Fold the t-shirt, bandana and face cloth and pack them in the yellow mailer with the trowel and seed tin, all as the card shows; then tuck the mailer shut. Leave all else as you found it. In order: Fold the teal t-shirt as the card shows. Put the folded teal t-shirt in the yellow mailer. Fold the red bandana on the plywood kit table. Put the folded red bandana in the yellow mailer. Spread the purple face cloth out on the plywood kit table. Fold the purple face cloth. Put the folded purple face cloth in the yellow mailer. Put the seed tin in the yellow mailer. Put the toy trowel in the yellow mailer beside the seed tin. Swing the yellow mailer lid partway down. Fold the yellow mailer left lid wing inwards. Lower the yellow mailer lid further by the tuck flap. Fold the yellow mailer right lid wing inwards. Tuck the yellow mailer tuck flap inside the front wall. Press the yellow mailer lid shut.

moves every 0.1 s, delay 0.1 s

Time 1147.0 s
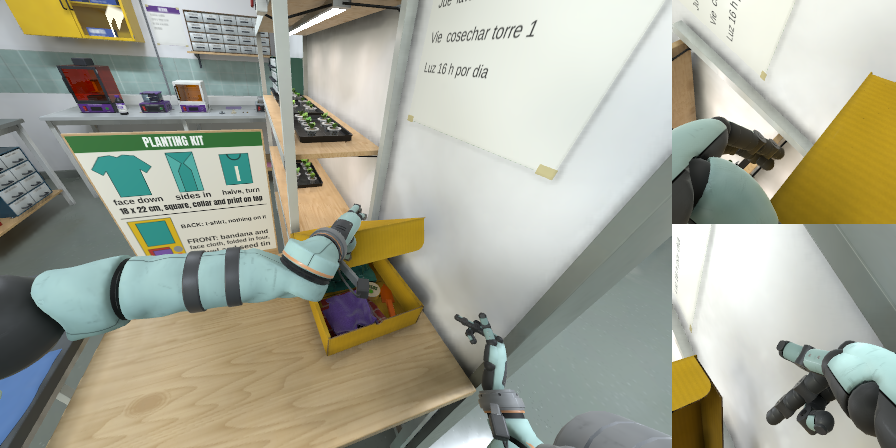C535 R567603318442499582575460553000t542574576i513549607m505536563e574603199 L513574349525577559470564429081t514507602i517411604m503411605e426549280 E473530

Rt484463490i497493498
Rt486464490
Rt486464491
Rt487466493i496498499
Rt485463505i496508500m500501505
Rt484455518i496522500m499509526 Lt498499500
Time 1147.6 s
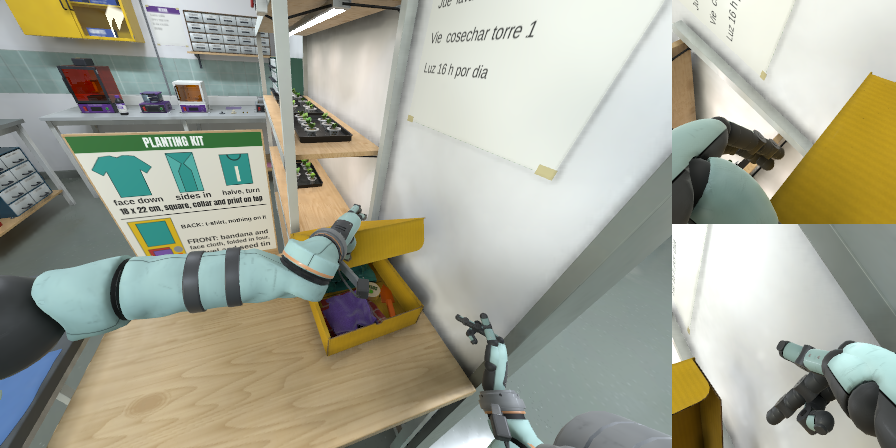C535 R567603318442499582575461553000t542574576i513551607m505536563e574602199 L513574349525577559470564429081t514507602i517411604m503411605e426549280 E473530

Rt482435527i497532498m498534540
Rt480417527i498529496m498545534
Rt481412530i500519496m499540516
Rt481409528m500526503 Lt497498500
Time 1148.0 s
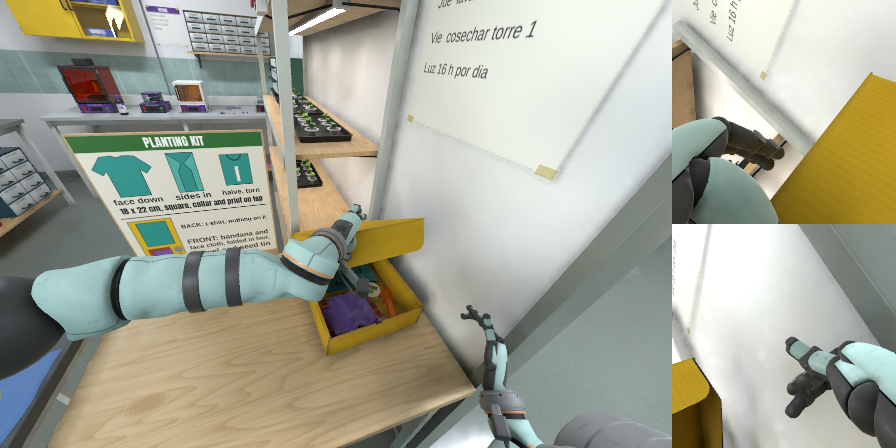C535 R567603318442499582575461553000t538578572i509586604m502570605e574602199 L513574349525577559470564429081t513508602i517411604m503411605e426549280 E473530

Rt483408528i501503499m501514499
Rt485408528i502501500
Rt485408528i502500500
Rt485408528i502500500m501502500
Rt487409528i503500500m501502500
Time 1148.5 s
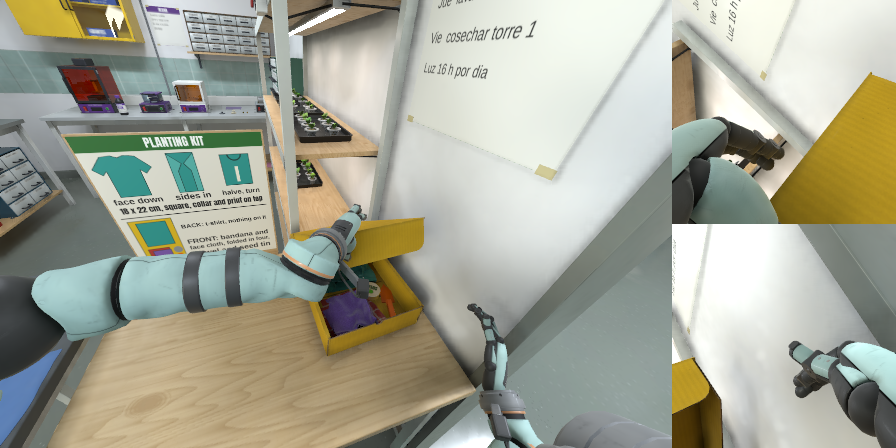C535 R567603318442499582575461553000t535579573i508592602m501588605e574602199 L513574349525577559470564429081t513507602i517411604m503411605e426549280 E473530

Rt487408528
Rt487408529m501502500
Rt487408529i503501500
Rt483406528
Rt484406528i504501500m501501500
Rt486407529
Rt484406529
Rt486407529m500501500
Rt483404528
Rt485407529i505501500
Rt482405528m502501500
Rt483405528
Rt483404528
Rt483405528i505502500m501500500
Rt483405528
Rt482402526
Rt482402527i506500501m501500500
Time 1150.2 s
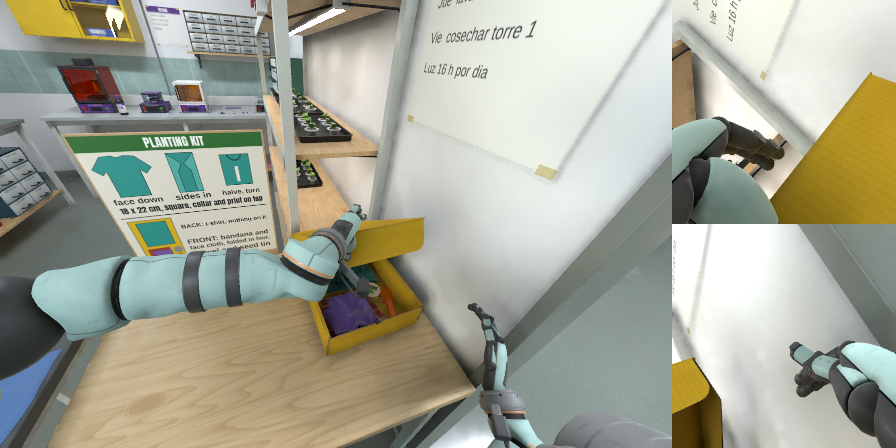C535 R567603318442499582575461553000t534579573i508594601m500590605e574602199 L513574349525577559470564429081t513507602i517411604m503411605e426549280 E473530

Rt484403527i506500501m502500500
Rt486404527
Rt484404527
Rt484403527m501499500
Rt486403526 Lt498499500
Rt486406527
Rt487406527i507499501
Rt488405527m503499500
Rt485402526m503499501
Rt483404527m502499501
Rt484404527
Rt484403527 L499500499
Rt487405527m502498500 L500502498
Rt484404526 L500504497
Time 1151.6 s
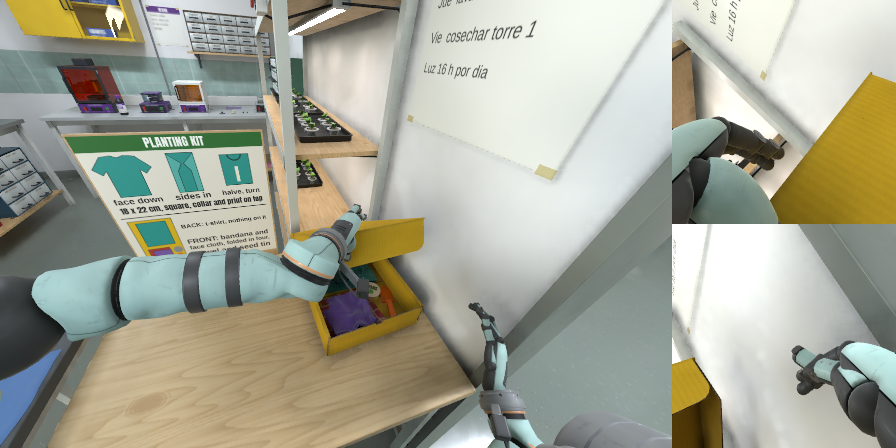C535 R567603318442499582575461553003t531579574i509597600m500592605e574602199 L513574349525577559470564429081t513507602i517411604m503411605e426549280 E473530

Rt486404527 L501507496
Rt486405527 L502510495
Rt484404527i507498502 L502513494e501508500
Rt484404527 L502515494
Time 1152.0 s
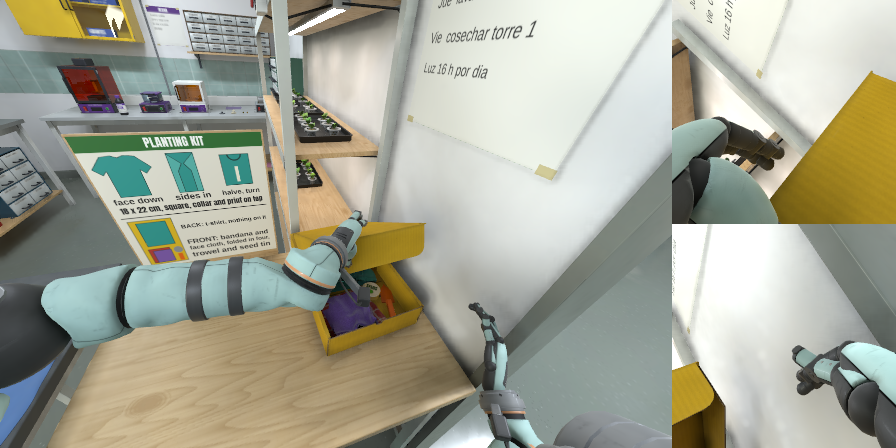C535 R567603318442499582575461553003t531579574i509597600m501591605e574602199 L514577348525577559470564429081t513508602i517411604m503411605e426552280 E473530

Rt486405527m502499501 L502516494500500500500t498498501
Rt486405527 L503517494
Rt485404526 L503518494499501500500
Rt487405527i506497502m502498500 L502518494
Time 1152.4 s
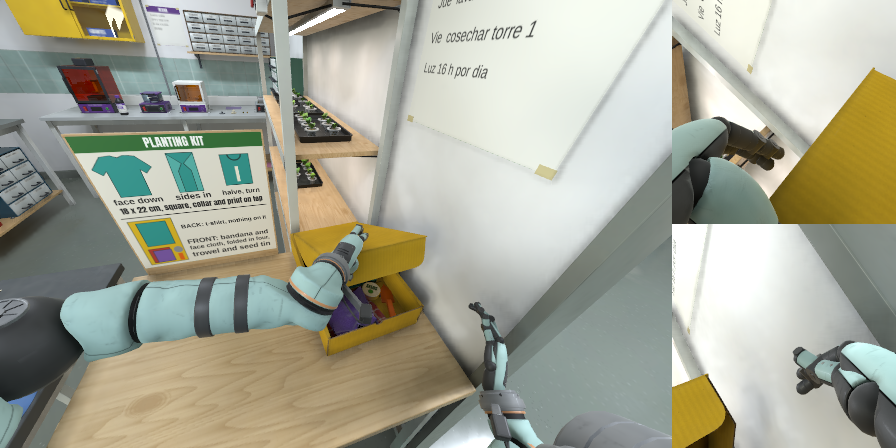C535 R567603318442499582575461553004t529579574i510599599m501591605e574602199 L515585345525577559470564429081t513509602i517411604m503411605e427557280 E473530

Rt488406527 L502519494e502513499
Rt489406527i506496503 L502519495500500501500e503512499
Rt485403526 L501519495e503514498
Rt488406527 L501519495500500500500e502514498
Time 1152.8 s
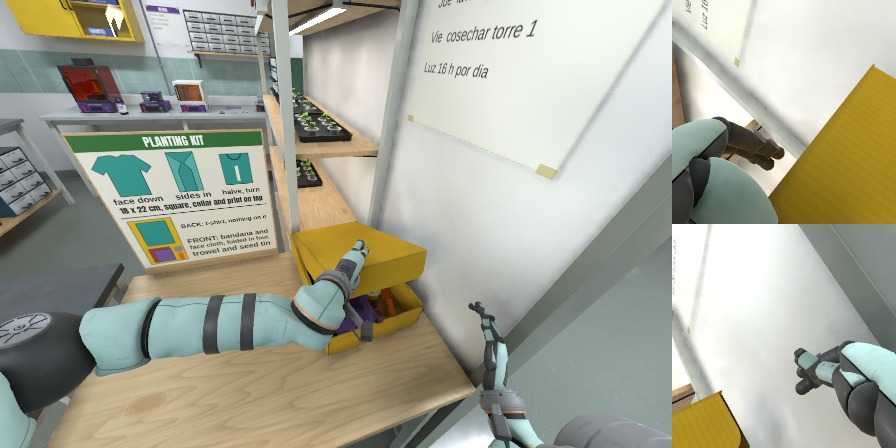C535 R567603318442499582575461553003t528579574i511599599m502590605e574602199 L516592343525578558470563429081t513507603i517411604m503411605e428563279 E473530

Rt487404526 L501519495e503513498
R499498499t488404526i505495503 L501517496500500500500
Rt488405526 L501516497
Rt488406527i504495503 L501515498
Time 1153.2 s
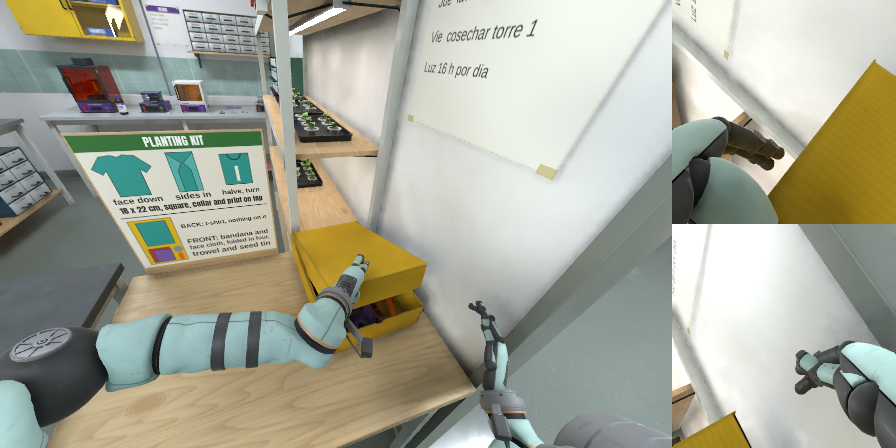C535 R567603318442499582575461553004t526579574i514601598m503590605e574602199 L517601341525578557470562428081t513507603i517411604m503411605e429568278 E473530

Rt488404525i502495503 L500513498
Rt491408527 L500511498500500501500
Rt492409528 L500510499
Rt489407527 L499507500500500500500
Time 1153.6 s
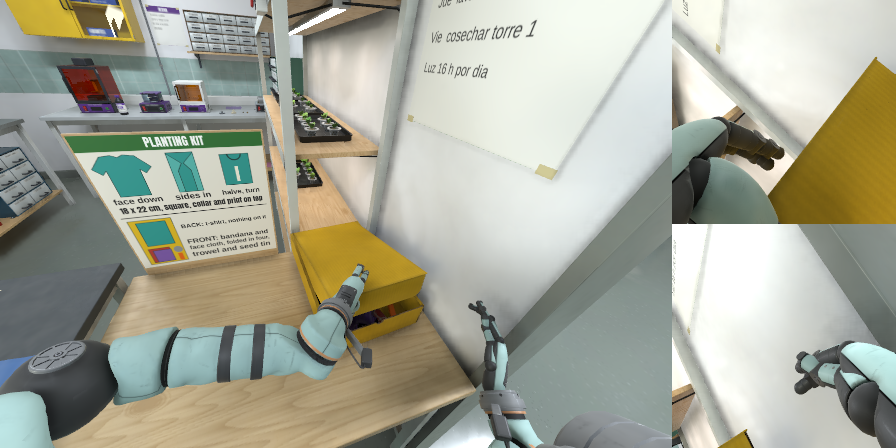C535 R567603318442499582575461553004t525579574i515602598m503590605e574602199 L518608339524579557469562428081t513507603i517411604m503411605e430573277 E473530

Rt489408527 L499504499t498499500
Rt489409528 L499502499
Rt490409528i502494502
Rt490409528i502494501
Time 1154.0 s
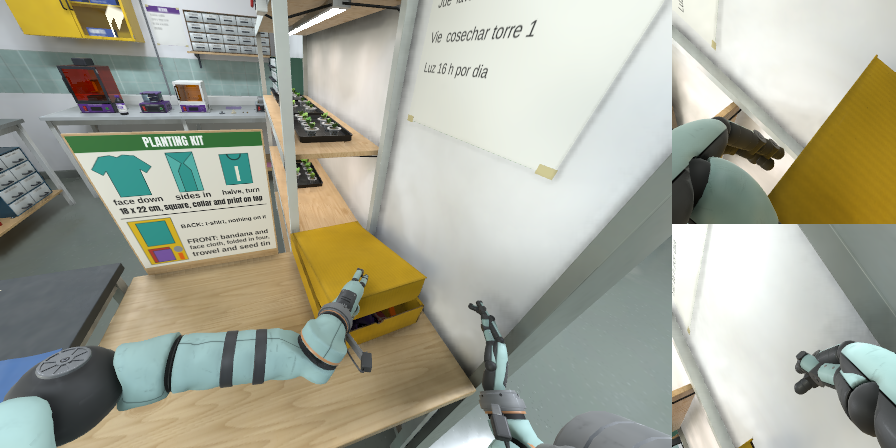C535 R567603318442499582575461553004t525579574i515601598m503590605e574602199 L518611339524579557469562427081t514507603i517411604m503411605e430575276 E473530

Rt489409528
Rt489409528
Rt490410528i501497500
Rt490410528i501498500
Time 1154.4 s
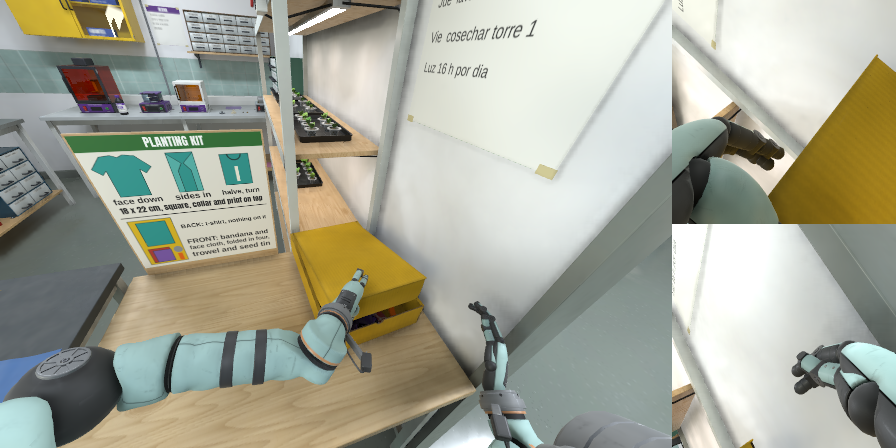C535 R567603318442499582575461553000t525579574i516594599m503590605e574602199 L518611339524579557469562427081t514507603i517411604m503411605e430575276 E473530

Rt490410528i501500499
Rt490410528i501499500
Rt490408528i501501500 Lt497499500
Rt492410528i501500501
Rt492411529i500499501
Rt492411529i500497502
Rt489409528i500497501
Rt489410528
Rt489409528i500497501
Rt490409528i500498501 Lt496499500
Rt490410528
Rt489407527
Rt492410528i500498501
Rt492411529 L499499500500501500500
Rt492411529i500498502
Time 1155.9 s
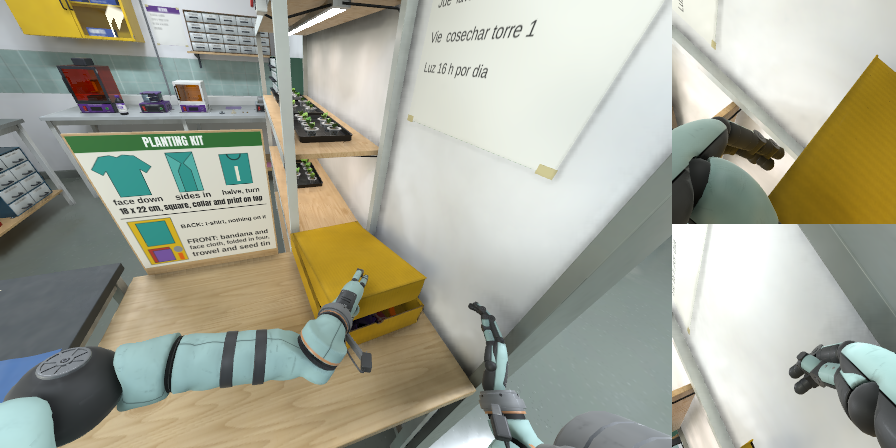C535 R567603318442499582575461553000t525579574i517593600m503590605e574602199 L518611339524579557470562427081t513507603i517411604m503411605e430575276 E473530

Rt489409528
Rt489409528
Rt489409528i500496502
Rt490409528
Rt490410528
Rt489407527i500495501
Rt492410528
Rt490409528i500496501 L499499500
Rt489409528 L499501500
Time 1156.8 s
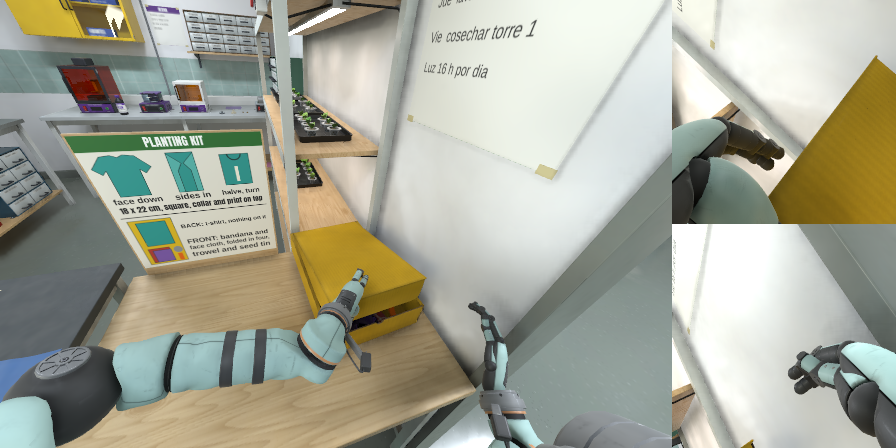C535 R567603318442499582575461553000t525579574i517592601m503590605e574602199 L518611339524579556469561427081t513507603i517411604m503411605e430575276 E473530

Rt490410528 L499503500e502499501
Rt490409528 L499504500
Rt492411529 L499505500
Rt492411528 L499506500500500500500
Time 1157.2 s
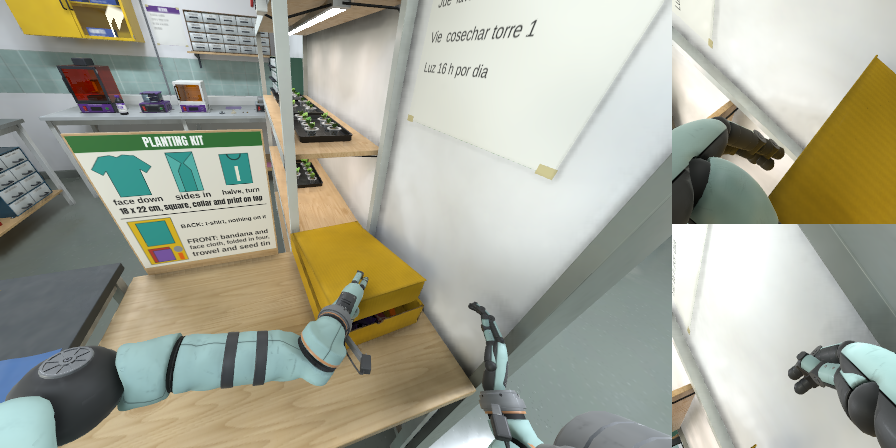C535 R567603318442499582575461553000t525579574i517592601m503590605e574602199 L518613339524579556469561427081t513507603i517411604m503411605e430575277 E473530

Rt490410528 L499507500
Rt489410528 L499507500
Rt492411529 L499507500
Rt492411529 L499506500
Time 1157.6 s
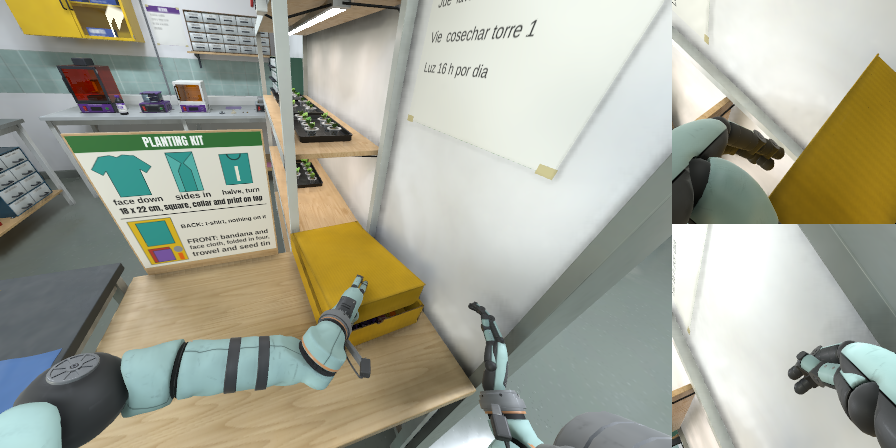C535 R567603318442499582575461553000t525579574i517592601m503590605e574602199 L518616339524579556469561427081t513507603i517411604m503411605e431578276 E473530

Rt489409528i500498500 L499505500
Rt489410528 L499504500
Rt490410528 L499503500500500501500
Rt490410528i500500501
